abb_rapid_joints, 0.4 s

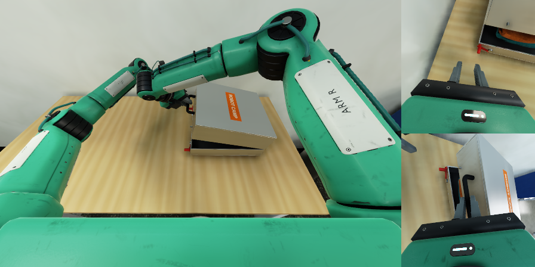R joints 110 -9 -115 80 81 -98 75, 627 61 199, 49 -53 -69, 0 -80 60, 12. L joints 74 29 -64 58 -80 71 -65, 799 161 134, 17 -63 -76, -99 -11 -13, 31. Torso joints 591. Base. Head 0 50. Camera 133 2 577, 64 0 -77, 0 -100 0
T_ROB_R: MoveAbsJ [110.2,-9.1,-114.8,80.4,80.6,-97.6,75.0], vmax, fine, tool0;
T_ROB_R: g_MoveTo 12.1;
T_ROB_L: MoveAbsJ [73.5,28.8,-64.0,58.2,-79.9,71.1,-65.1], vmax, fine, tool0;
T_ROB_L: g_MoveTo 30.8;
Set_torso [591.1];
Set_base [0.0,0.0,0.0];
Set_head [0.1,50.1];

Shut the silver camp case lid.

T_ROB_R: MoveAbsJ [106.0,-13.6,-118.9,76.0,78.7,-96.9,76.0], vmax, fine, tool0;
T_ROB_R: g_MoveTo 8.6;
T_ROB_L: MoveAbsJ [73.6,28.8,-64.0,58.2,-79.9,71.2,-65.0], vmax, fine, tool0;
Set_base [-0.1,0.1,0.0];
